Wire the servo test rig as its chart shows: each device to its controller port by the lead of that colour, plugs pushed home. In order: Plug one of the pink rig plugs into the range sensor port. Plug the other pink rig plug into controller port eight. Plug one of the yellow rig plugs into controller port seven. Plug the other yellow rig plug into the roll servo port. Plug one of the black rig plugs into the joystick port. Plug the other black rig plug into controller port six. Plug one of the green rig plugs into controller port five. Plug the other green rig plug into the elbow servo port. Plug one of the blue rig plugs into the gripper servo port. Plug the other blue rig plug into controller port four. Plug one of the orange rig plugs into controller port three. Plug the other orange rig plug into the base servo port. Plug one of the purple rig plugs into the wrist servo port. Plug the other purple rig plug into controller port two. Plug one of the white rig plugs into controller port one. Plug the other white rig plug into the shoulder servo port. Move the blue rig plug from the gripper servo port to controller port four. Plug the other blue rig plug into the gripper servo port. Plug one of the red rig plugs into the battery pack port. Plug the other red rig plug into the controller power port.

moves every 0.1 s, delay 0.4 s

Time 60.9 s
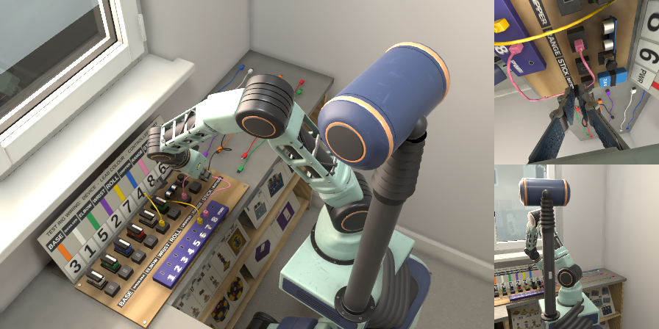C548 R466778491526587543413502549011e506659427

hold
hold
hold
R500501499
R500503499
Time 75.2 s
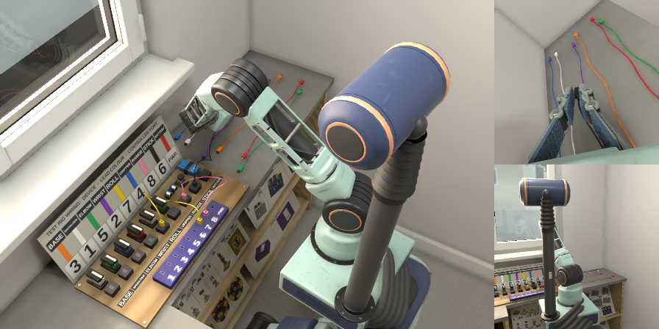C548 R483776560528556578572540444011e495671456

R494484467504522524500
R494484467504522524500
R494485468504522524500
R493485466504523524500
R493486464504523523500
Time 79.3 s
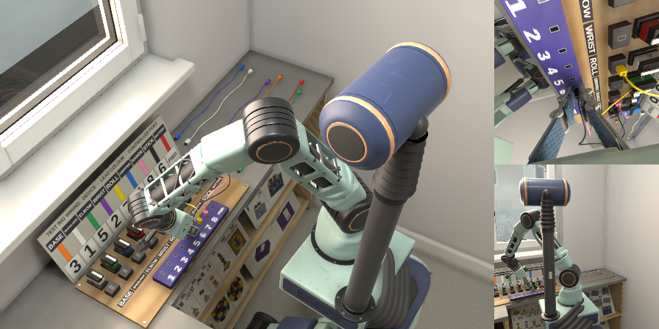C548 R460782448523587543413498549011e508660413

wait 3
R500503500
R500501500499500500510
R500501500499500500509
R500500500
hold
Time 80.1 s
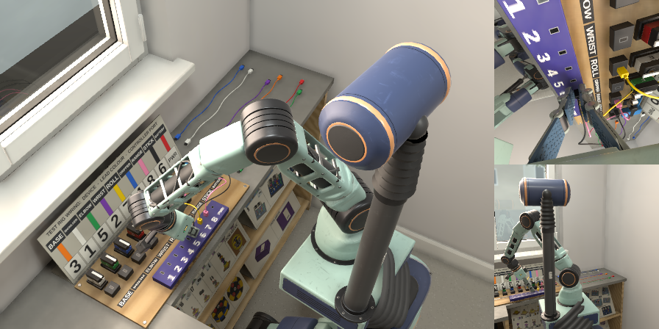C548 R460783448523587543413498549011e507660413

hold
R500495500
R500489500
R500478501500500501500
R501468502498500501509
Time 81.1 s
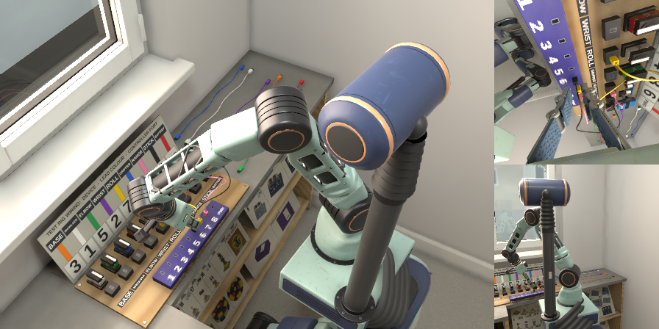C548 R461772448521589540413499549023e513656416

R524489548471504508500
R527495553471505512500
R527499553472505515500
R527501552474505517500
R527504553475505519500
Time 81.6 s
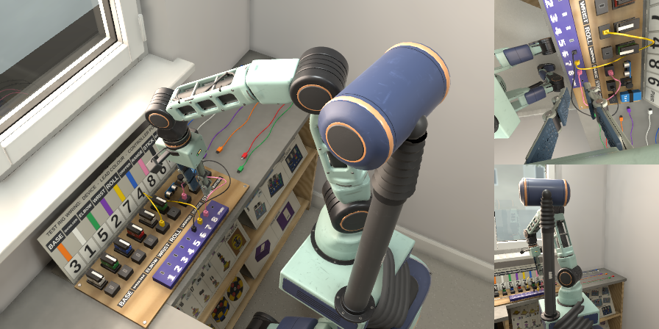C548 R468754465517599502414514549029e530647432

R525512549476504519500
R523523546477503520500
R520535538479502519500
R518543533481502517500
R514546527485501514500
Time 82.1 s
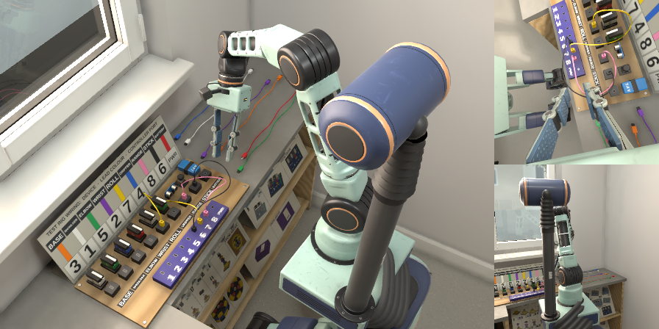C548 R484754494485587453414512550029e527650451

R512544521489501511500
R508538514493501508500e502543536
R505531509497500504500
R503522506499500502500
R502513503
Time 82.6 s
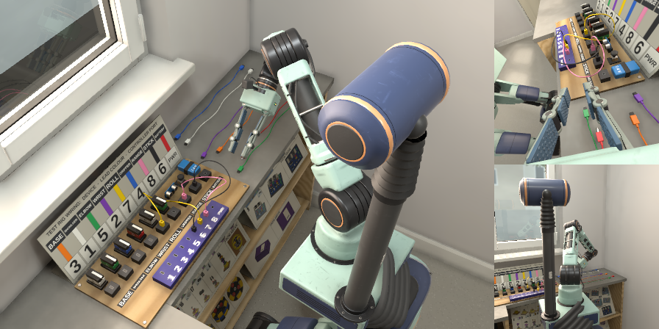C548 R494775513460557428413503550029e519677492

R501506501
hold
hold
hold
R499501499500500500490
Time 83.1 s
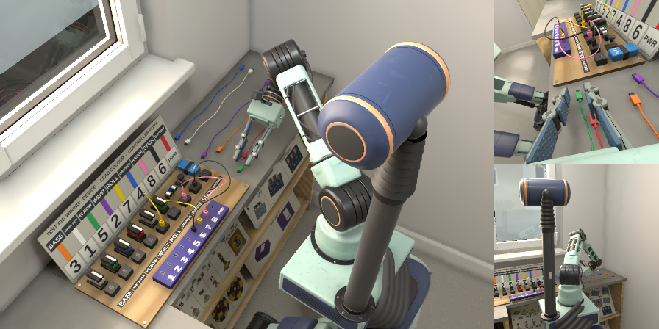C548 R496788517457550425413500550029e520693504

R498502498
R498503497500499500500
R498504498
R499506499
R500506500
R500506500
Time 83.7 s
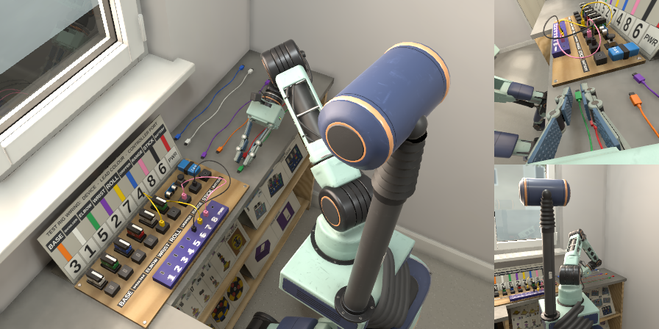C548 R496788516457550425413500550019e520693504

R500506500
R500505499
R499505498
R500500500
hold
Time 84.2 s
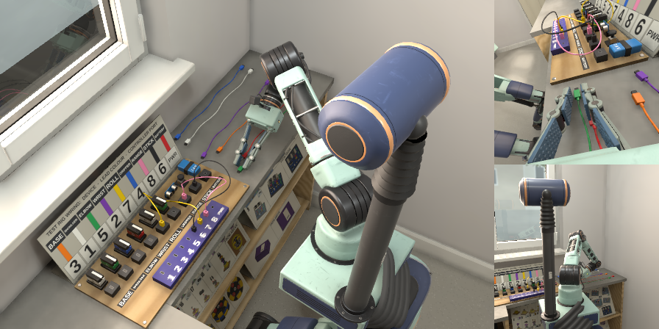C548 R495791516457550425413500549019e519695505

hold
hold
hold
hold
R500500500500500500481
hold
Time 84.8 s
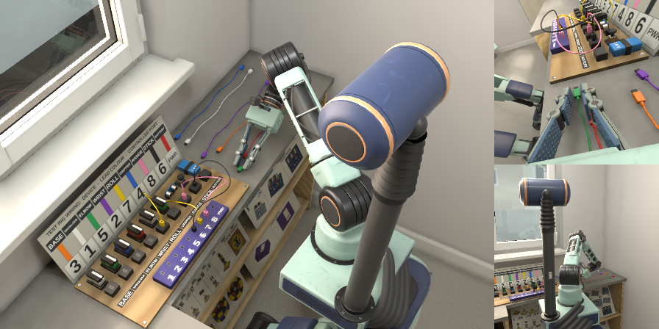C548 R495792516457550425413500549019e519695505

hold
hold
hold
hold
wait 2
R500496499501500499500
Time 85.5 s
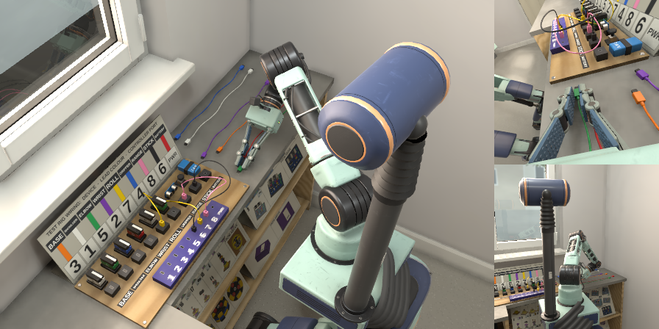C548 R495792516457550425413500549011e519695505

R500491497502500498500
R501481493505500496500
R501472489507500493500
R502462485510499490500
R503455482512498486500
R504451478514498483500
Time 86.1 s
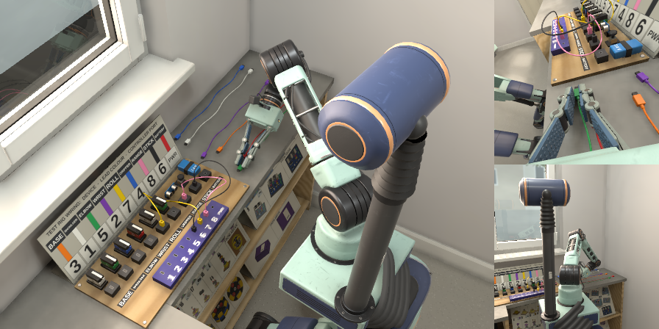C548 R496789515458553426413500550011e519692504

R503452474515497482500
R497459469516496481500
R489470464517495479500
R481484457519494479500
R475492452521493479500
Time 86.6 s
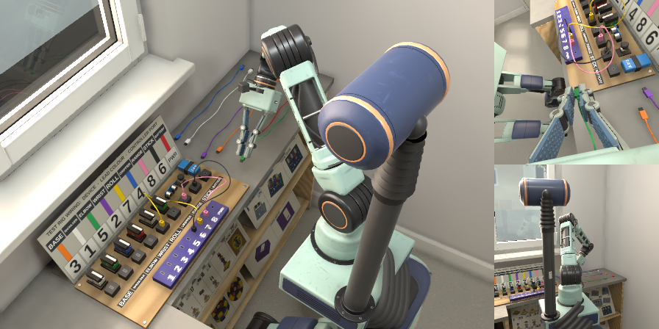C548 R497766505474576441414510550011e519665478

R471497449522493481500
R470498449523493484500
R469499449525493487500
R469500450526494489500e486504469
R466504452525495492500
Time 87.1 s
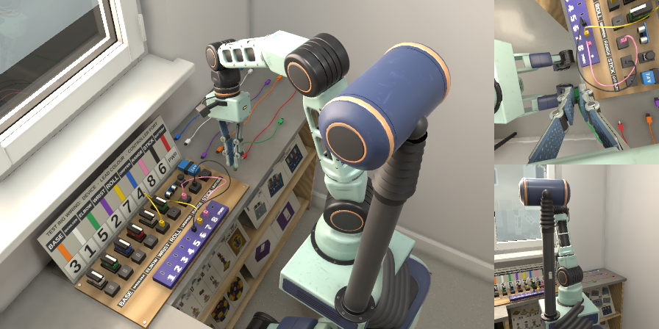C548 R488755483512595472415524548011e530648444

R466509456524495496500
R469516464521496499500
R473523472517498503500
R480530482511499506500
R488534489506500507500
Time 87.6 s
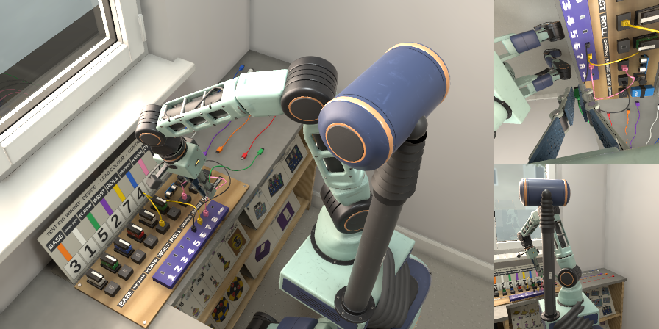C548 R470755456533592520415520548011e525649427

R493533492503500506500
R495529494502500504500
R496520497
R498512498
R499505499
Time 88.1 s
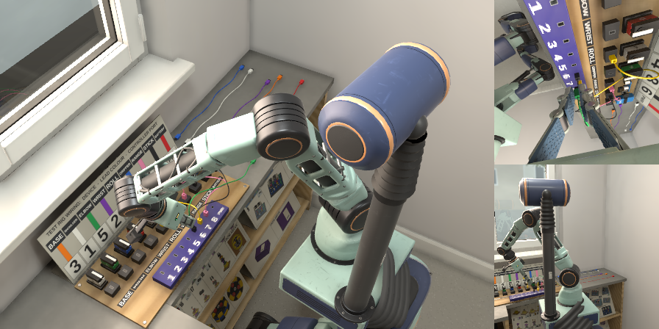C548 R459770444527586543413503549011e512657413

hold
hold
hold
R500504498501500501500
R499508497501499501500
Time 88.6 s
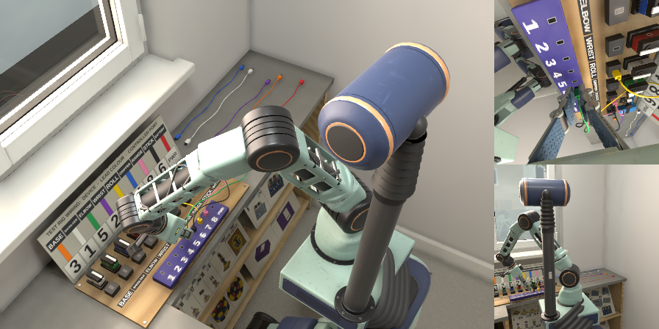C548 R457778443524587544413500549011e508661409

R499508498
R500506499
R500506500
R500507500
R500506500
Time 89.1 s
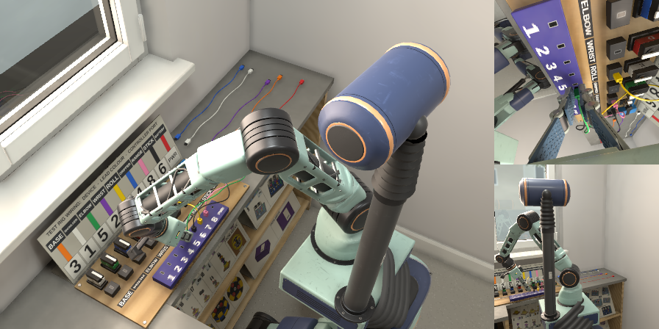C548 R457780442523586545413498548011e508661408

hold
hold
hold
R500506501
R500508501
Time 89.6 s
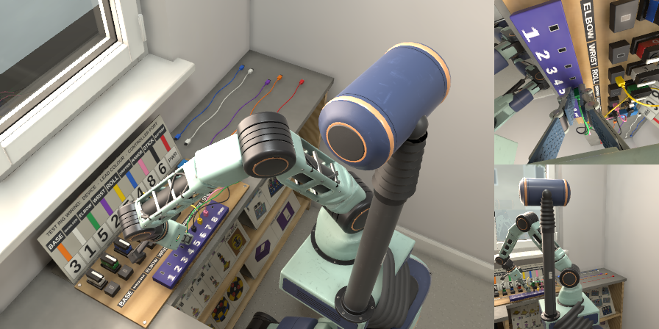C548 R457782442523586545413498548011e506663407

R500508501
hold
hold
R500503500
R500501500500500501510
R500500500500500501509
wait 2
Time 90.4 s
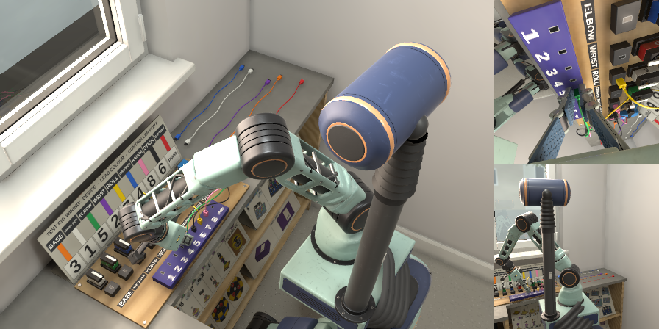C548 R457783442524586545413498548011e505663407

hold
R500496500
R500489500
R500479501500499499500
R501469502500498498509
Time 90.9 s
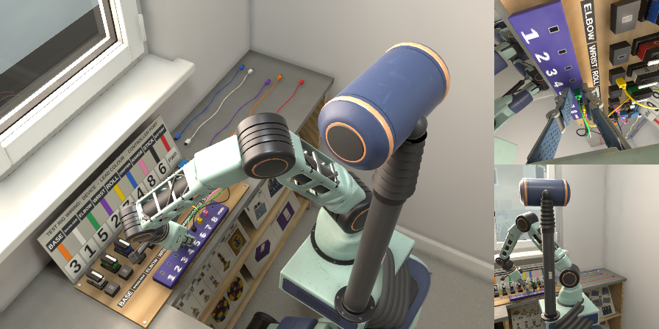C548 R457783442523586545413498548020e506663407

R503461506499493495500
R506455511498486491500
R510457518497479486500
R514464524496474481500
R517476529495472478500
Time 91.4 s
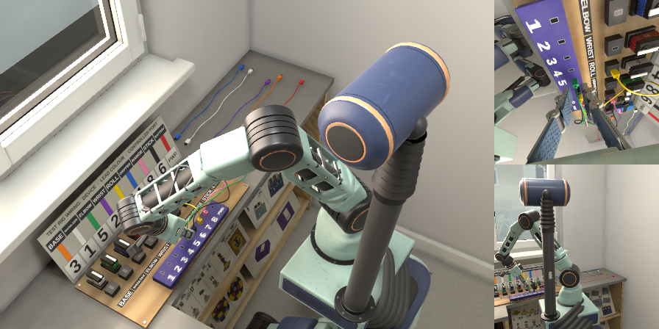C548 R457775442523586545412499547020e510659409

R519486531494472476500
R520494532493472475500
R520498534492472474500
R519499534492472475500
R520500534493472475500
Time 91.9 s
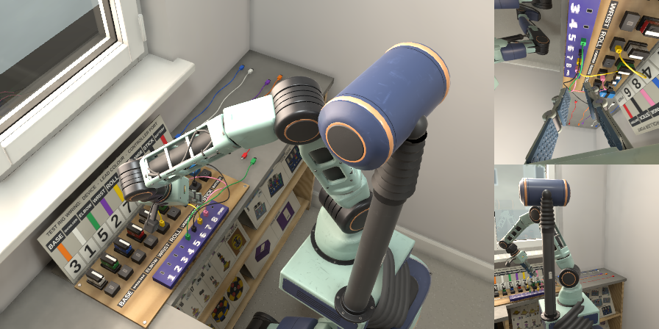C548 R463754453527582549404527508029e521652419

R520500533493472475500
R519500534492472475500
R520499534492472475500
R520499534493472475500
R519500533493472475500
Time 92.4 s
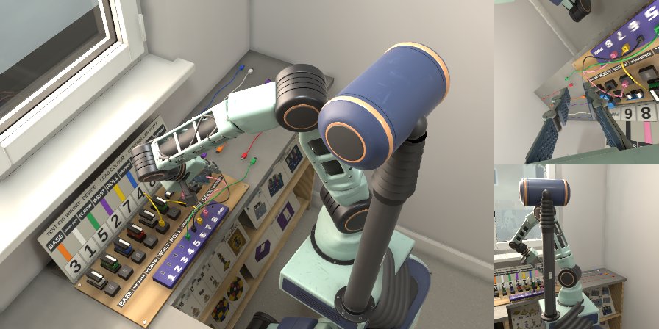C548 R474753471537575555436564457029e521651425

R519501533492472475500
R518506531492473475500
R517512529492474473500
R515521526492475471500
R513529522492477471500
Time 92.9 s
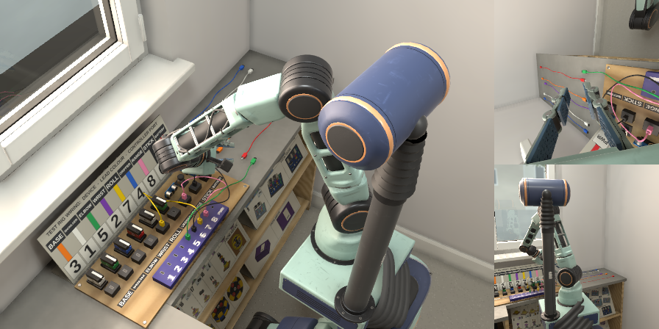C548 R485753490538566565501570429029e524649429

R511534519492479472500e464516501
R511537518493481473500
R509538516494483477500
R508537514495487483500
R507533510496492489500
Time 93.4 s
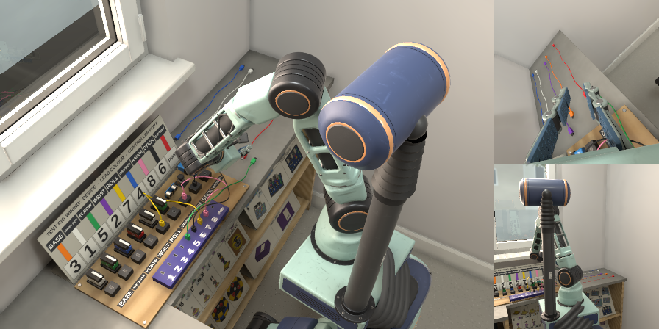C548 R494761505537557573564541435029e519652433

R505529508498495493500
R503520505499497497500
R501512503499499499500
R501505501
R500502500
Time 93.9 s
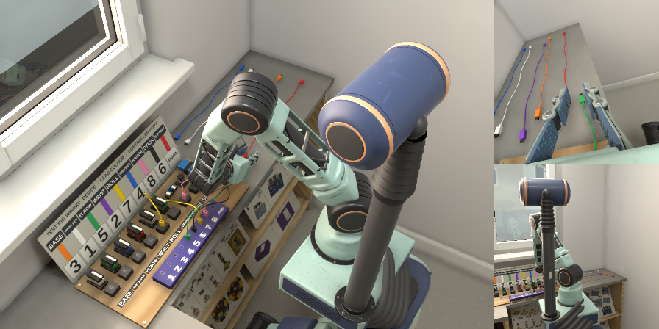C548 R499781513538550578589504454029e498664435

hold
hold
R500500500500499500490
R501502501
R501503502
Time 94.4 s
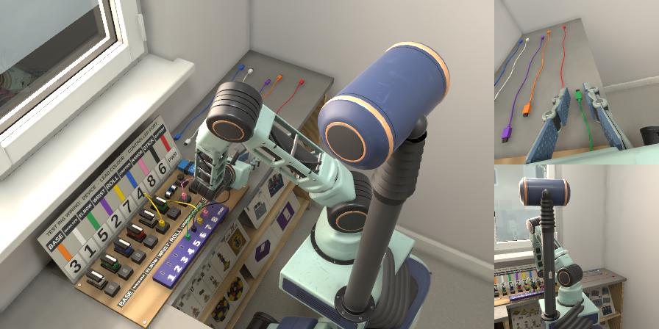C548 R500787515538550578590500456029e492669436

R501505502
R500505501
R500506500
R500506500
R500506500
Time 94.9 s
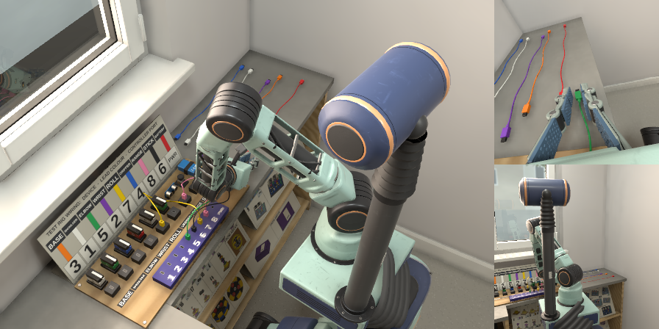C548 R500788515537550578590500457019e492670436

R500505501
R501505503
R500500500
hold
hold
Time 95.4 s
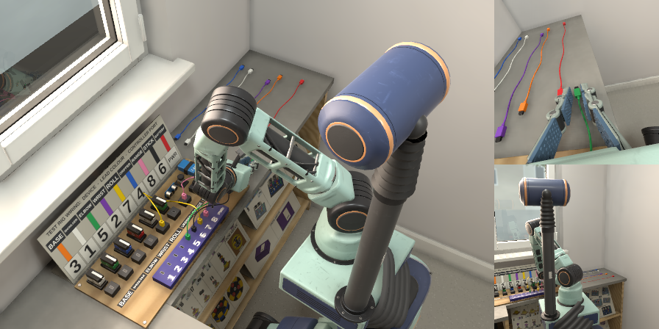C548 R500791516537550578590500457019e489673436

hold
hold
hold
R500500500500500500481
hold
